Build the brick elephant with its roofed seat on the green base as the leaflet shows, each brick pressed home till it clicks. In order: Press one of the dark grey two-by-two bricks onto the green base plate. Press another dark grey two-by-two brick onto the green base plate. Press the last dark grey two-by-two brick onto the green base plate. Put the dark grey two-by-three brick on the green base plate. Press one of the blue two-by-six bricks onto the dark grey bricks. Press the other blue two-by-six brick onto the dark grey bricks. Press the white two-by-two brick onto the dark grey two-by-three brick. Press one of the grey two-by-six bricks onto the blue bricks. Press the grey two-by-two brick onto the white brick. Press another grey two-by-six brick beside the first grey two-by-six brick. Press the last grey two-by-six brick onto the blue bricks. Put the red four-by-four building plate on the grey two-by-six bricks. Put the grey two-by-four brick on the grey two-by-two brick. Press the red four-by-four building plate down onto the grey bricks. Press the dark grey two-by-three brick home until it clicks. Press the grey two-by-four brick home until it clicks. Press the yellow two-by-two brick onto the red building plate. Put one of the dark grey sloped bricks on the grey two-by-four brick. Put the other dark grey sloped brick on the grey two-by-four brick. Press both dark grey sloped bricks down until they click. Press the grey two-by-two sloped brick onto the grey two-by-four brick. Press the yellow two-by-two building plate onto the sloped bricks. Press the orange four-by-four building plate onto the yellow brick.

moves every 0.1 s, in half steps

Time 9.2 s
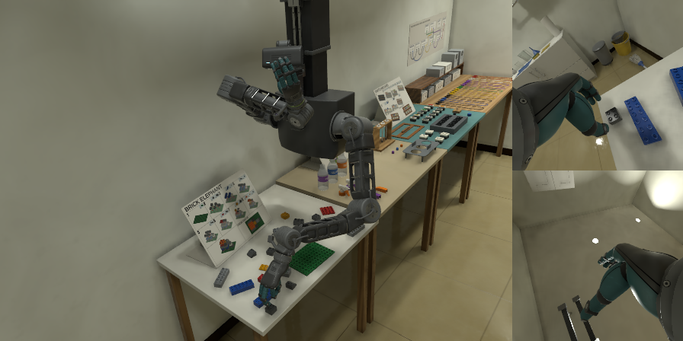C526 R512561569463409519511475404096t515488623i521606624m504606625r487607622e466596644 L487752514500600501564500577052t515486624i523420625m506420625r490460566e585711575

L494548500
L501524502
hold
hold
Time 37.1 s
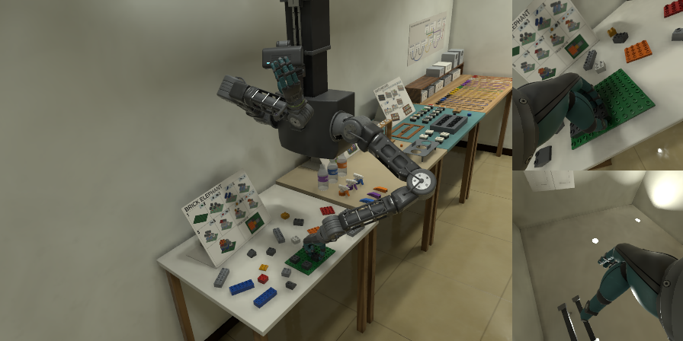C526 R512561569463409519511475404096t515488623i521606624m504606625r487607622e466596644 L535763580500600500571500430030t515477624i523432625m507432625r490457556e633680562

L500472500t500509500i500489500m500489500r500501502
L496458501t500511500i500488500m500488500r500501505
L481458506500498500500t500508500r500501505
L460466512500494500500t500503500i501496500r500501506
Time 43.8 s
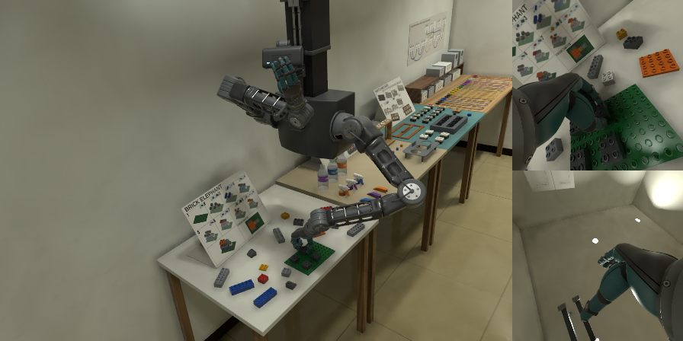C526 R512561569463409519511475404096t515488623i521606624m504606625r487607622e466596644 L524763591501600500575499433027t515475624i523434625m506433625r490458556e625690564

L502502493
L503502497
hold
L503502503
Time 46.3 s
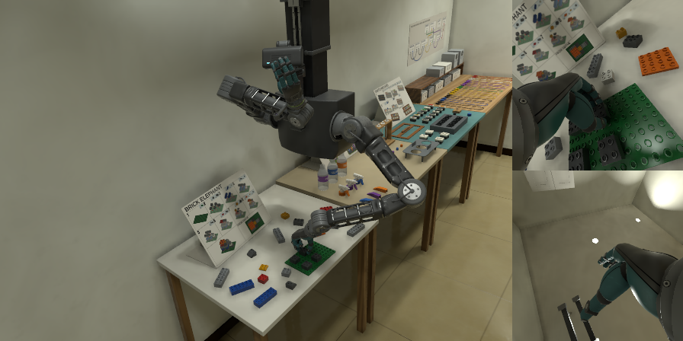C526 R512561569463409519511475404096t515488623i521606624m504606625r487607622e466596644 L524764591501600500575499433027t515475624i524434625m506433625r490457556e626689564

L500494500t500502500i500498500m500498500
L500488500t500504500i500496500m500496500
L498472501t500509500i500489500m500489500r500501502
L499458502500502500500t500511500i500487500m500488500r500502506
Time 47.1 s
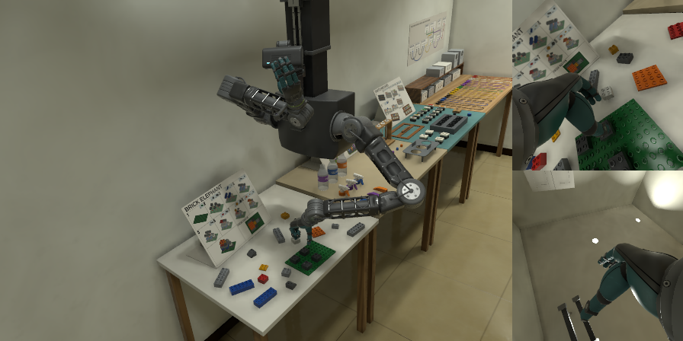C526 R512561569463409519511475404096t515488623i521606624m504606625r487607622e466596644 L524754600501600500562499421052t515487624i523420625m506420625r490460565e624689562

L500498596502552499500
L497500601500556500500r500500501
L498500605500558500500
L498500605502558499500
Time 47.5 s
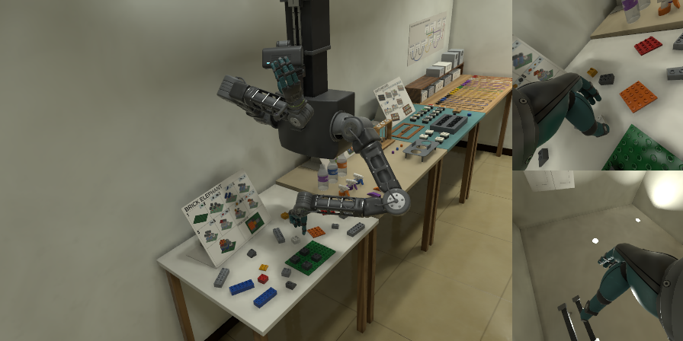C526 R512561569463409519511475404096t515488623i521606624m504606625r487607622e466596644 L524754620501600499527499404052t515487624i523420625m506420625r490460566e613698565

L498500605502558499500
L498500603502558501500
L498502597501554502500
L499504586500548500500
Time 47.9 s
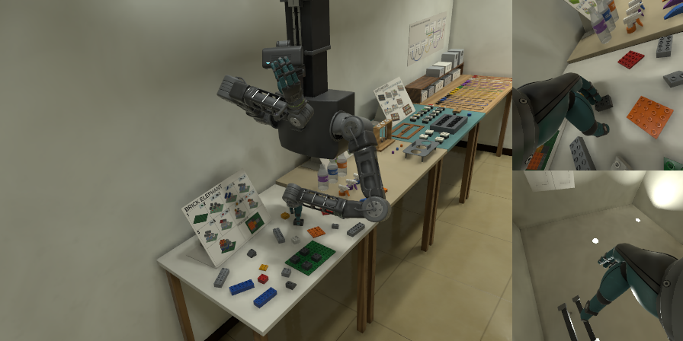C526 R512561569463409519511475404096t515488623i521606624m504606625r487607622e466596644 L523755640500600499488499401052t515487624i523420625m506420625r490460566e596707570

L500510571502538499500
L501514552502530499500
L502512529
L501504510500506500500
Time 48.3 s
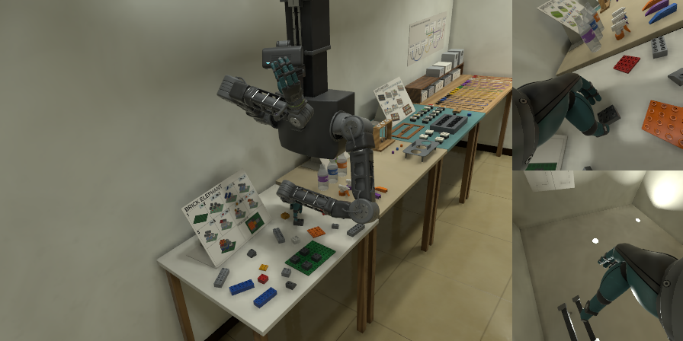C526 R512561569463409519511475404096t515488623i521606624m504606625r487607622e466596644 L523757649500600500471500404052t515487624i523420625m506420625r490460566e585711575

hold
hold
hold
L502522499500498500500t500495500i500505500m500505500
L504544499500496500500
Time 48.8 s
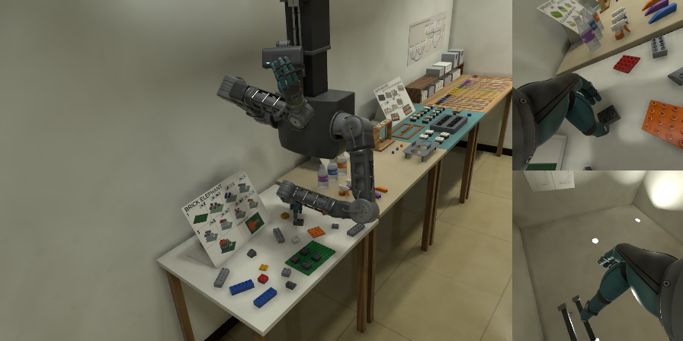C526 R512561569463409519511475404096t515488623i521606624m504606625r487607622e466596644 L523758649500600500471500404051t515486624i523421625m506421625r490460566e586711575

L504548501t500495500i500505500
L502534501t500496500i500505500m500504500
L500518500t500496500i500505500m500504500
L499508498t500496500i500505500m500504500
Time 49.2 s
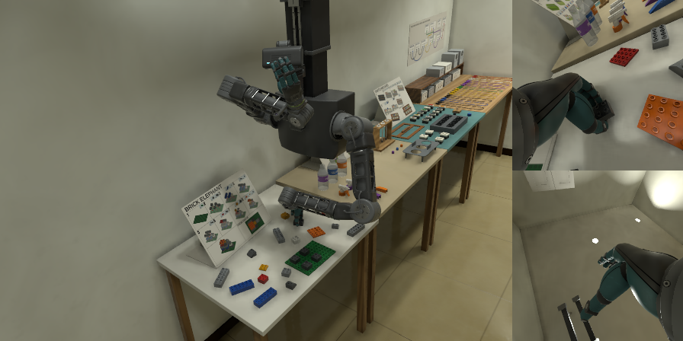C526 R512561569463409519511475404096t515488623i521606624m504606625r487607622e466596644 L524765649500600500472500404038t515480625i523428625m506427625r490460566e587712576

L500502500t500496500i500505500m500504500
L500502500t500495500i500505500m500504500
Lt499495500i500505500m500504500
L500500500t499500500i500501500m500504501
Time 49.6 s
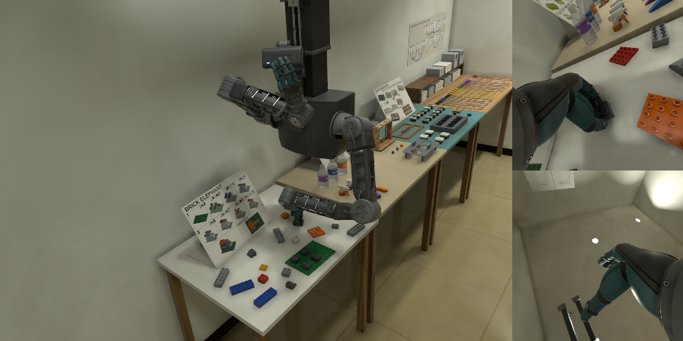C526 R512561569463409519511475404096t515488623i521606624m504606625r487607622e466596644 L524766649500600500472500404030t515477625i524433626m506431625r490460566e587712576

Lt500497499i500502499m500501500
L499496498t501489497i499505498m500503498r500500498
L502482491500494500500t502481495i499508498m500506497r500500497
L506468479500486500500t502480495i499509498m500508497
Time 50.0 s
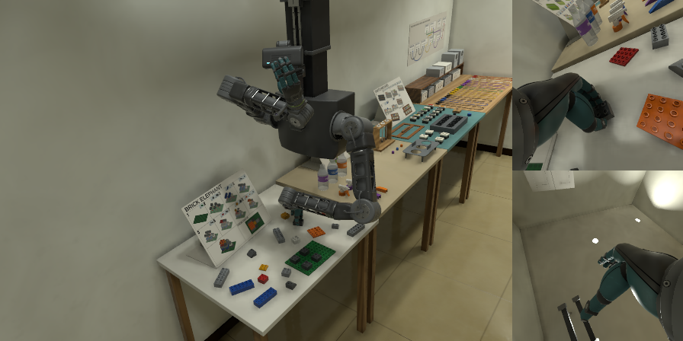C526 R512562569463409519511475404096t515488623i521606624m504606625r487607622e466596644 L524764649500600500474500404027t515475624i523433625m506432625r490460564e588712576

L515468452500470500500r500500497
L523476424500456500500i499510497r500500497
L530484399500444500500t501483495i499511497
L533488388500438500500r500500497
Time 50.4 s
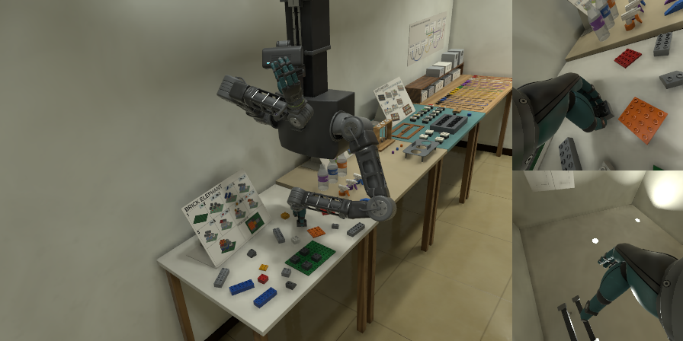C526 R512561569463409519511475404096t515488623i521606624m504606625r487607622e466596644 L528759635500600500501500400027t515474624i524434625m507432625r490460561e604705569

L534490385500436500500
L534492385500436500500i498510497r500499497
L533492386500436500500
L532492390498438501500
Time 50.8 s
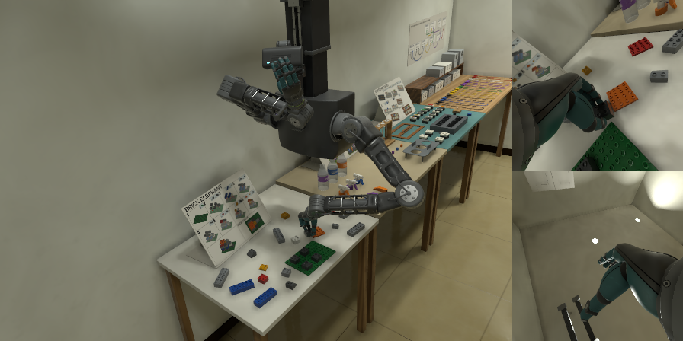C526 R512561569463409519511475404096t515488623i521606624m504606625r487607622e466596644 L535757612500600501545501411027t515475624i524434625m507432625r490459558e626688563

L528494400498444501500t502482495r500499499
L525500417500454500500
L516518447500470500500
L507530475498486501500r500499499
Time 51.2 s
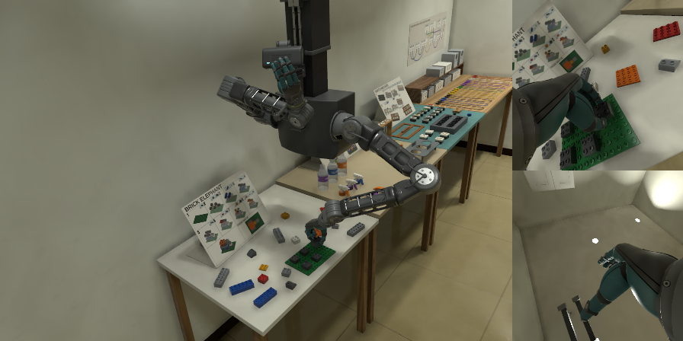C526 R512561569463409519511475404096t515488623i521606624m504606625r487607622e466596644 L540757595500600500571500430027t515475624i523434625m507432625r490458557e636674562

L501526496
hold
hold
hold
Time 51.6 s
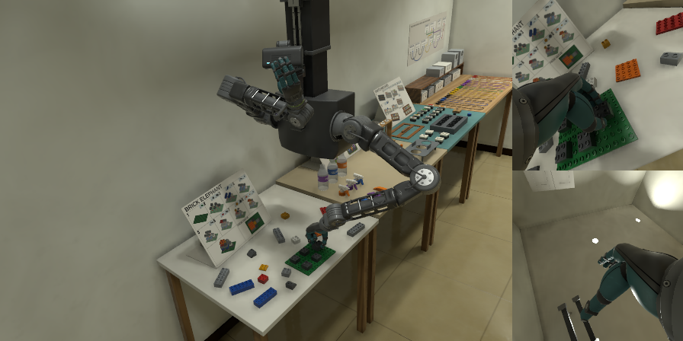C526 R512561569463409519511475404096t515488623i521606624m504606625r487607622e466596644 L540761595500600500572500431027t515475624i523434625m507432625r490457556e636675562

hold
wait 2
L501508502504496499500
L501516502506492498500
L503516503506494498500
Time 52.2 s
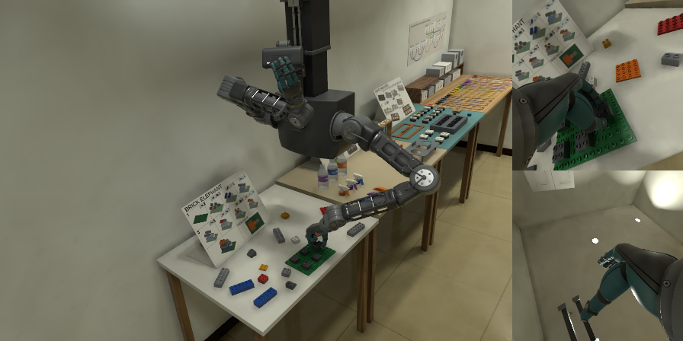C526 R512561569463409519511475404096t515488623i521606624m504606625r487607622e466596644 L540762595500600502574501433027t515475624i523434625m507432625r490457556e636676563

L503508503
L499504504
L494502502
L495502497
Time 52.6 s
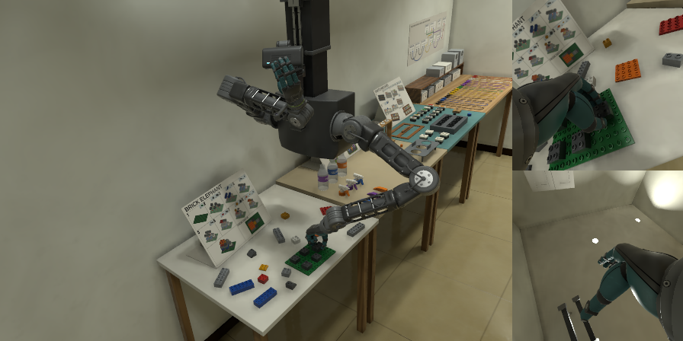C526 R512561569463409519511475404096t515488623i521606624m504606625r487607622e466596644 L540763596500600503575502433027t515475624i523434625m507432625r490457556e636677563

L498500492
L502502493t503482496m499508497
L505502496
L507502502
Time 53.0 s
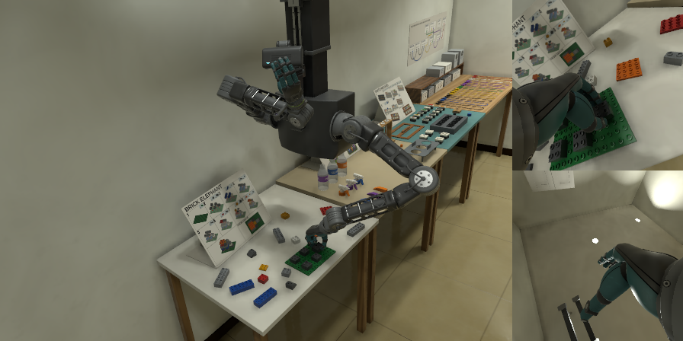C526 R512561569463409519511475404096t515488623i521606624m504606625r487607622e466596644 L540763595500600503575502433027t516475624i523434625m506432625r490457556e636677563

L507502504
L502502506
L497504505
L494504502
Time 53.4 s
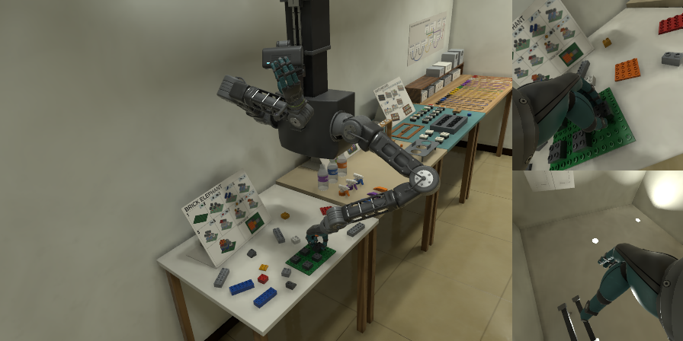C526 R512561569463409519511475404096t515488623i521606624m504606625r487607622e466596644 L540763595501600503575502433027t516475624i523434625m506433624r490457556e636677563

L495504497
L496504495
L500504494
L501504496
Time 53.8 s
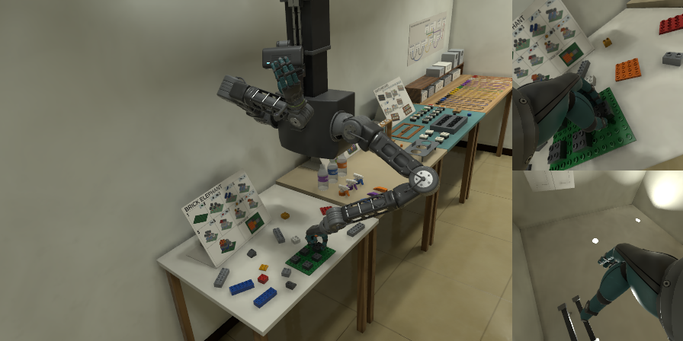C526 R512562569463409519511475404096t515488623i521606624m504606625r487607622e466596644 L540764595501600503574502433027t516475625i523434625m506433624r490457556e636677563

L500504500
hold
hold
L500508500t501478493i499511497m500509497
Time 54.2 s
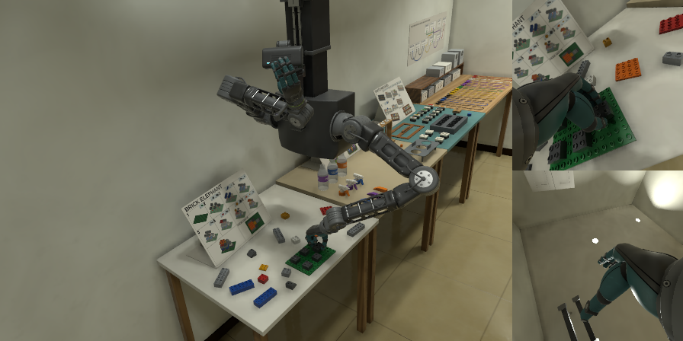C526 R512561569463409519511475404096t515488623i521606624m504606625r487607622e466596644 L540764595501600503574502433027t516475625i523434625m506433624r490457556e636677563

L500512500t502470489i498516495m500513495
L500516500t502469488
L500520500m499514495
L502522501
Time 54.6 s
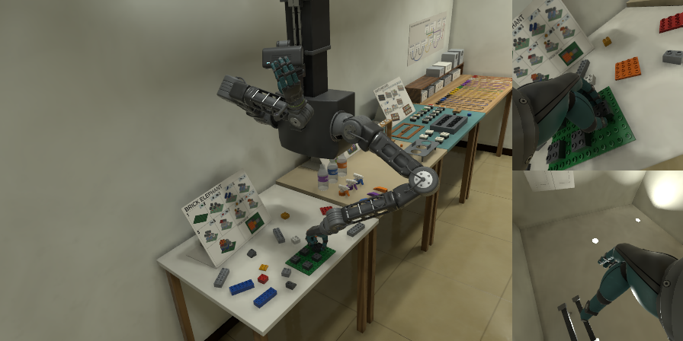C526 R512561569463409519511475404096t515488623i521606624m504606625r487607622e466596644 L540764595501600503575502433026t516474624i523434625m506433624r490457556e636677563

L501522502
hold
hold
L502512499
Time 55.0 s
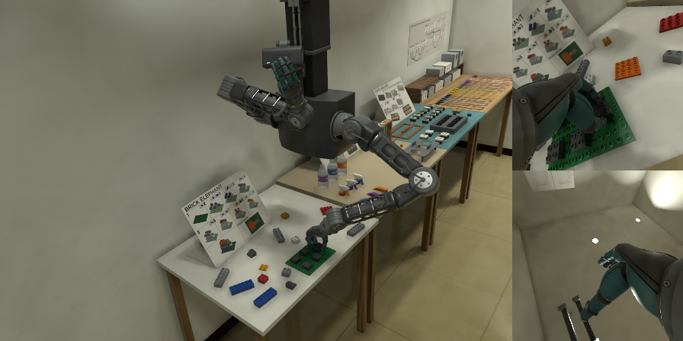C526 R512562569463409519511475404096t515488623i521606624m504606625r487607622e466596644 L540765595501600503575501433026t516474623i523434625m506433624r490457556e635678563

L502502499
hold
L500502500
hold
hold
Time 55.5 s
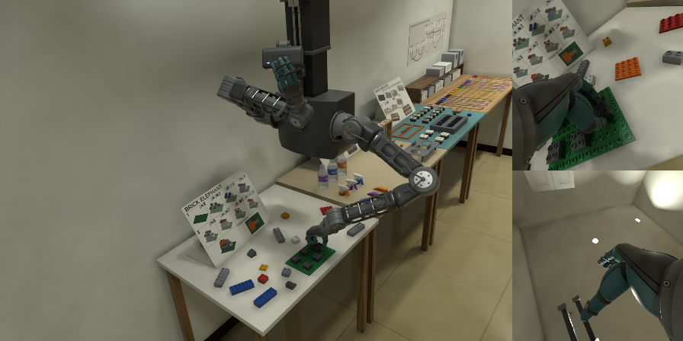C526 R512561569463409519511475404096t515488623i521606624m504606625r487607622e466596644 L540764595501600503575502433026t516474624i523434625m506433625r490457556e636677563

L500500500t502476492i499512496m500510496
L500498500t501492498i500504499m500504499
L500496500t500501500i500499500m500499500
L500490500t500503500i500497500m500497500
L500472500t500504500i500495500m500495500
L497458497t500512500i500487500m500487500r500502504
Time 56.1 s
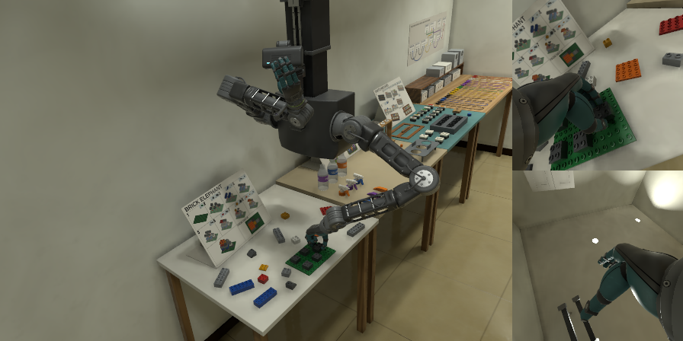C526 R512561569463409519511475404096t515488623i521606624m504606625r487607622e466596644 L540762595501600503575502433032t516477624i523431625m506430625r490457556e636676563

L484456482t500510500i500489500m500490500r500503506
L466466464r500502508
L445480441m500499500
L432492426498502501500r500500504
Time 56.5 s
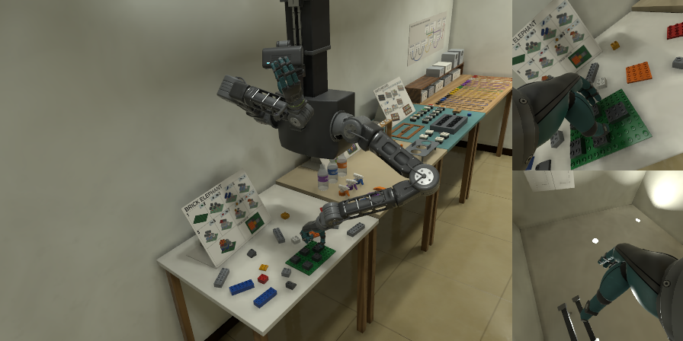C526 R512561569463409519511475404096t515488623i521606624m504606625r487607622e466596644 L535755589501600503574501433052t516487624i524420625m506420625r490460564e634675561

L425498418
L425500416498502501500
L425502416500502500500
L425502416500502500500
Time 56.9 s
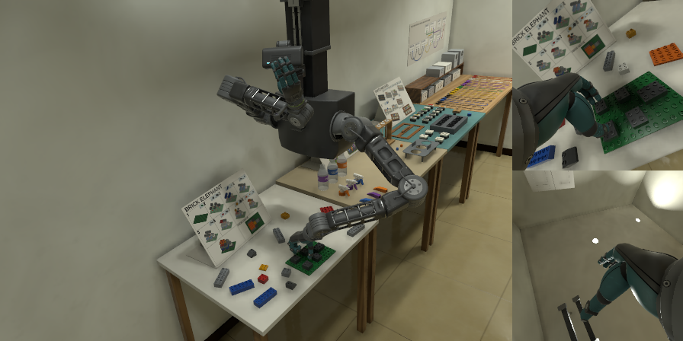C526 R512561569463409519511475404096t515488623i521606624m504606625r487607622e466596644 L520754572500600502573501432053t515487624i523420625m506420625r490460566e622685558

L424502414498502501500
L425502416498502501500
L425502416498502501500
L425502416498502501500
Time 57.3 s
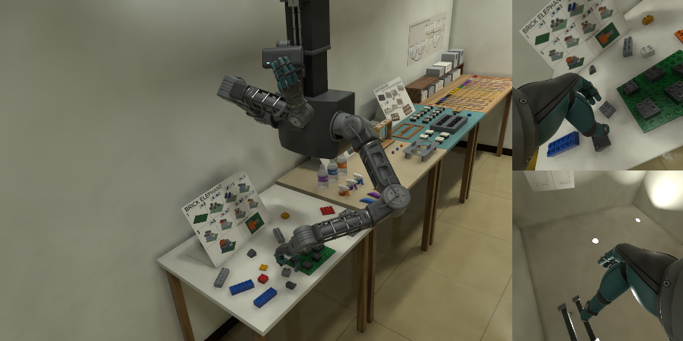C526 R512561569463409519511475404096t515488623i521606624m504606625r487607622e466596644 L504755555500600502572501431053t515487624i523420625m506420625r490460566e605691556

L425502416498502501500
L425502418498502501500
L431504423
L439506429498502499500
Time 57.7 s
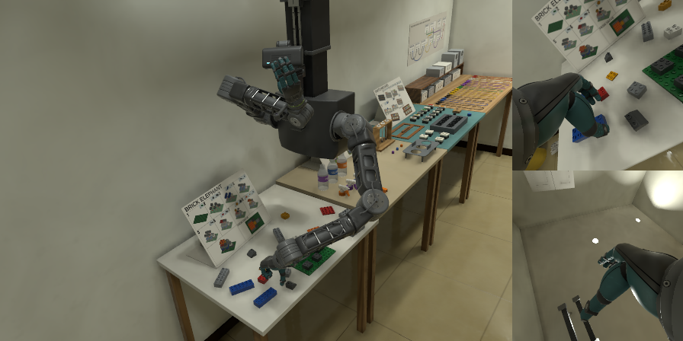C526 R512561569463409519511475404096t515488623i521606624m504606625r487607622e466596644 L490755538500600502571501429053t515487624i523420625m506420625r490460566e584692554

L452514444498502499500
L463520459
L481518479
L496508493498500501500
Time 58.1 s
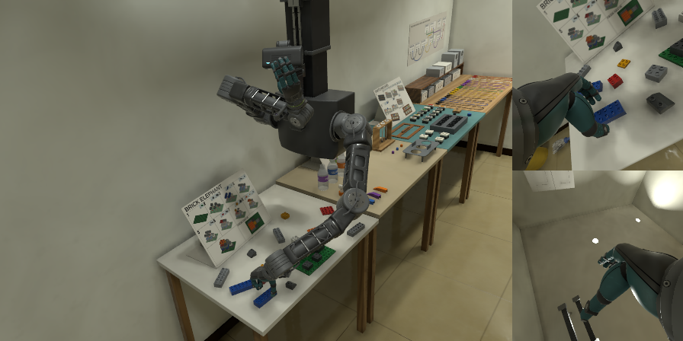C526 R512561569463409519511475404096t515488623i521606624m504606625r487607622e466596644 L481758529501600501570501429053t515487624i523420625m506420625r490460566e569690555

hold
L502500499
hold
hold
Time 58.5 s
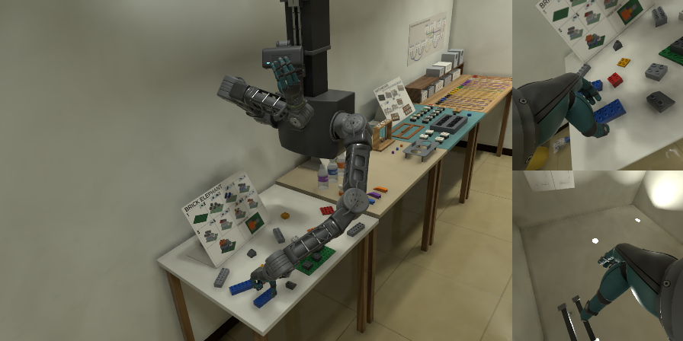C526 R512561569463409519511475404096t515488623i521606624m504606625r487607622e466596644 L482758529500600501570500429053t515487624i523420625m506420625r490460566e569690555

hold
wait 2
L496518501498502501500t500494500i500505500m500504500
L493534504498504501500
L493540504i500505500m500504500
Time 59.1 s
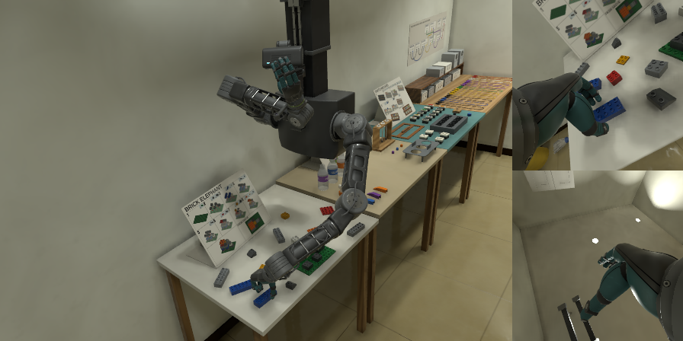C526 R512561569463409519511475404096t515488623i521606624m504606625r487607622e466596644 L481761529500600500569500428046t516484624i523423625m506423625r490460566e567690556

L497532503t499496500i500505500m500504500
L499520498m500504500
L502510499t500497500i500504500m500504500
Lt500497500i500504500m500504500
